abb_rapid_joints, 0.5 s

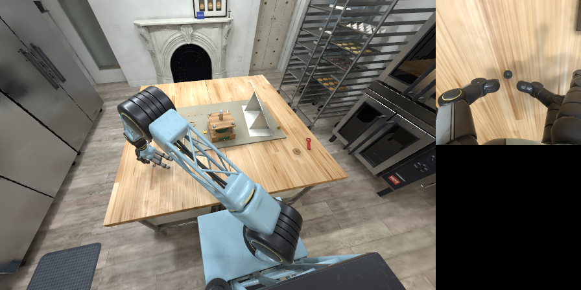R joints -44 55 -5 84 6 41 145, 642 506 940, 0 0 -100, -31 -95 0, 31, tips 0 -28 158, 30 124 157, 0 26 160, -30 122 159. Torso joints 645. Base. Camera 14 186 1791, 62 -14 -77, -22 -98 0
MoveAbsJ [-44.2,55.3,-5.0,83.6,6.4,41.2,144.5], vmax, fine, tool0;
g_MoveTo 31.1;
Set_thumb [0.0,-28.5,157.7];
Set_index [30.3,124.4,157.1];
Set_middle [0.0,25.9,160.2];
Set_ring [-30.3,122.2,159.3];
Set_torso [645.0];
Set_base [0.0,0.0,0.0];

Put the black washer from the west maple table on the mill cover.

MoveAbsJ [-43.2,58.4,-3.8,82.9,5.3,38.7,145.0], vmax, fine, tool0;
g_MoveTo 31.0;
Set_thumb [0.0,-28.4,157.8];
Set_index [30.3,124.2,158.1];
Set_middle [0.0,26.0,160.1];
Set_ring [-30.3,125.3,156.2];
